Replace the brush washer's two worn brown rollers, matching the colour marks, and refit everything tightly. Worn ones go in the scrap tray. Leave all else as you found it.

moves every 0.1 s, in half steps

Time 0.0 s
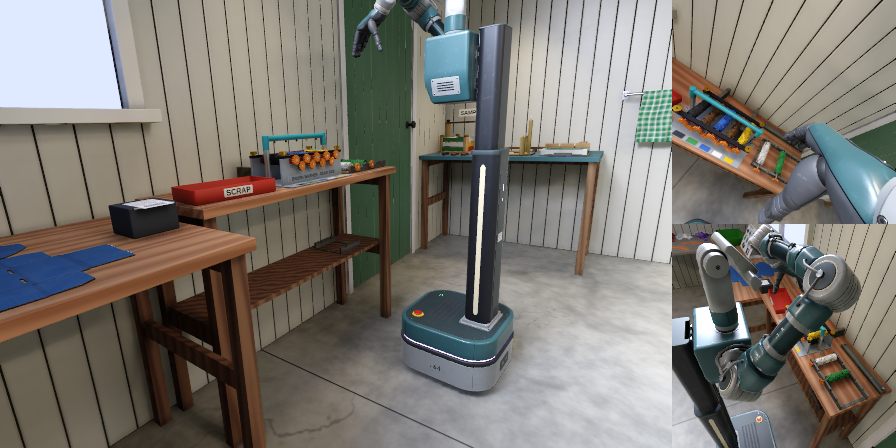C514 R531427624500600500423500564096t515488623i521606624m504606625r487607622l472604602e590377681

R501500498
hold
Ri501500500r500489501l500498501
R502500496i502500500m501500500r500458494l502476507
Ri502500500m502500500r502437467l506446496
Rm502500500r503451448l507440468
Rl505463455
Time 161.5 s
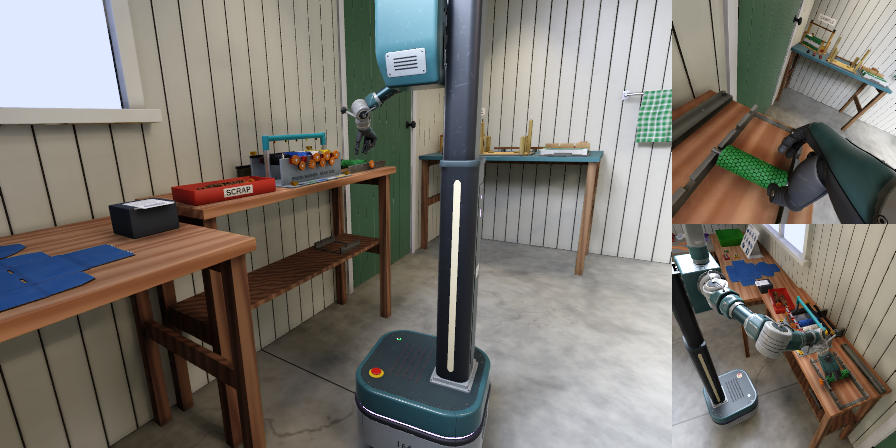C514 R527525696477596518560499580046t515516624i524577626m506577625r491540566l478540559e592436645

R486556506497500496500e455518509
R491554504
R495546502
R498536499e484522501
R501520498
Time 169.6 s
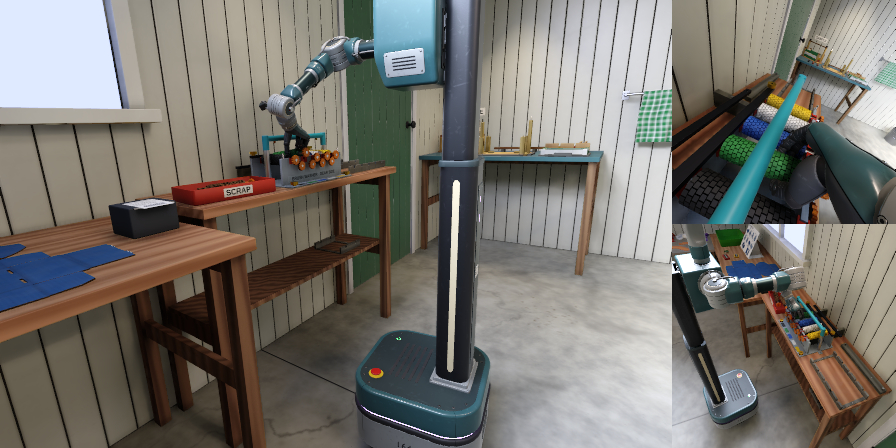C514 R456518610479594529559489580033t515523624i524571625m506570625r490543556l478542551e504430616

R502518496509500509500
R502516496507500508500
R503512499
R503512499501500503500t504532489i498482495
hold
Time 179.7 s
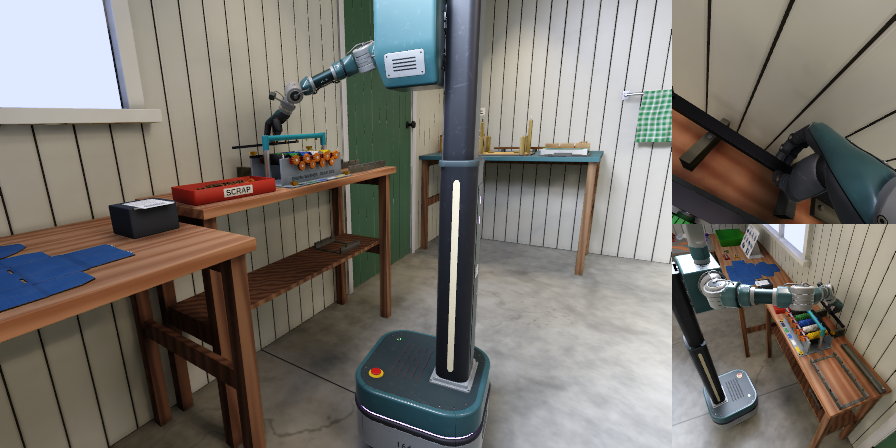C514 R432506653494600493420500560012t516535623i523562625m507561624r490543556l478542551e533430639

hold
hold
hold
R502516496501500503500
R503540495500500504500
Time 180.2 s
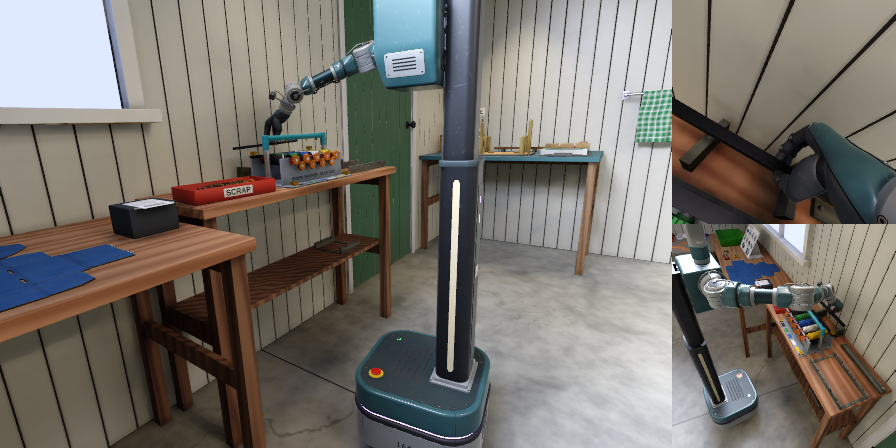C514 R432507653493600493420499560012t516535623i523561625m508561624r490543556l478542551e533430640

R504566496500500504500
R502576496499500506500
R502566496
R502546496
R502530496501500503500
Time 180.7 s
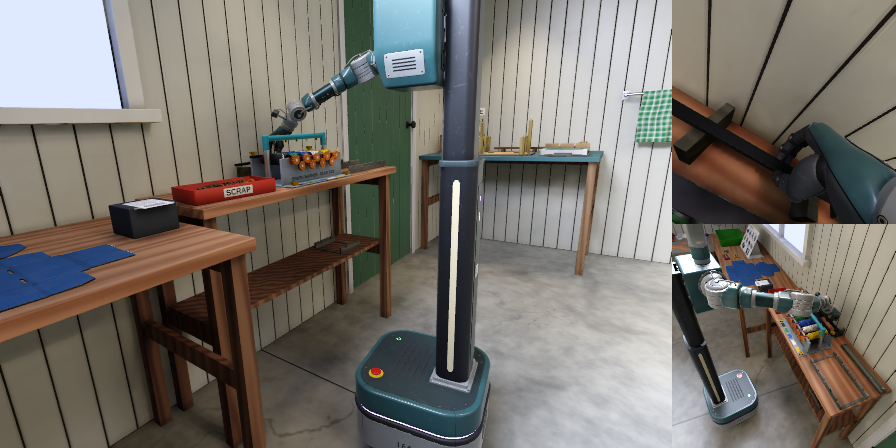C514 R431523654490599492420497560012t516535623i523561625m508561624r490543556l478542551e531439639

R503522495t502526489i499486495m498488495
R502512496t501509497i500495498m499496498
R501502498t500499500i500501500m501500500
Rt500499500m501501500
Rt500499500i499502500m500502500
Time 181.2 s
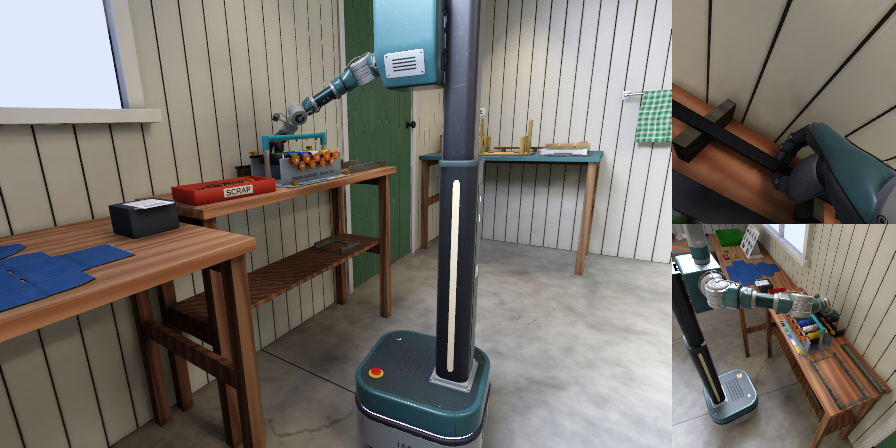C514 R431526653489599492420496560017t516531624i523563625m508563625r490543556l478542551e531442638

Rt500499500i499502500m500502500
Rt500498500i500503500m500503500
Ri500501500m500501500
R502500496501500498500t500497500r500498502l500499501
R498504495511500488500i501500500m499500500r500498506l501498505e474492485
R496506494518500478500m499501500r500500505l500499504
R495502493515500483500i501501500r500499503l501498504
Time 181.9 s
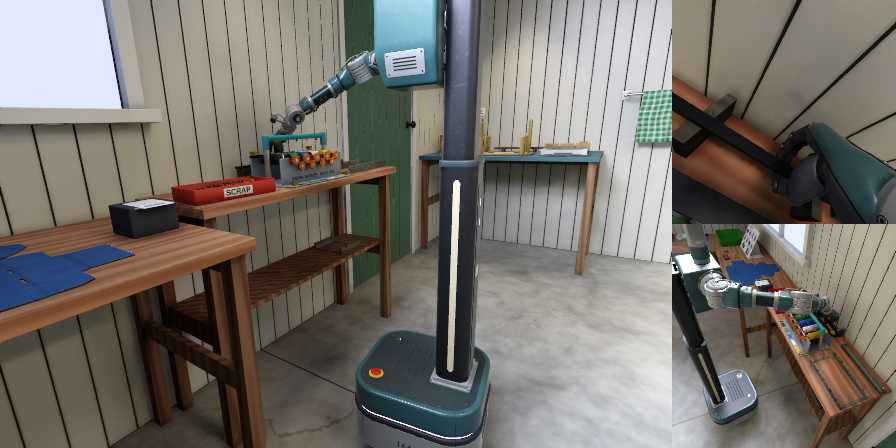C514 R431527653497600498420499560022t515528624i523565625m507566625r490541561l479540555e526440636

Rr500500502l501498503
Rt500499501l501499503
Rr499500502l500500502
Rr499500502
Rr500500502l500500501
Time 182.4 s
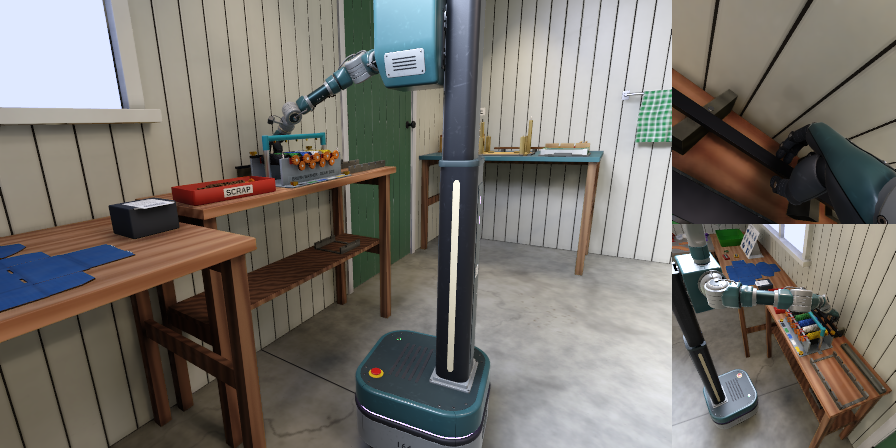C514 R431527654500600501420499560024t515527625i524566625m507566625r490541564l479539558e525440635

R501500494r500500502l500500501
R501500494
hold
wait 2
Rt500502499i500501500
R502500496t501512497i499496499m499496499
